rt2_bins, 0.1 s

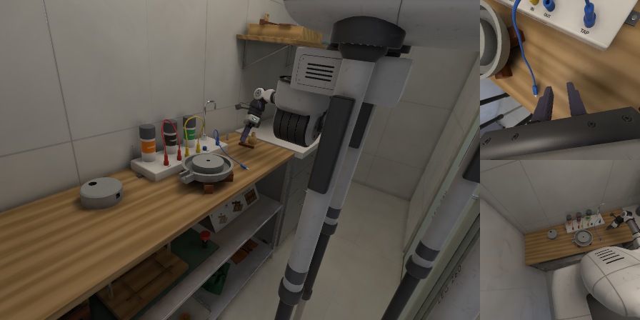R 619 -362 903, 10 42 -90, 63 -73 -27, 25. Base. Camera 29 607 1325, 47 -77 -43, -82 -56 10

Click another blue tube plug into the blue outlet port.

0 120 137 127 115 142 108 198 128 128 128
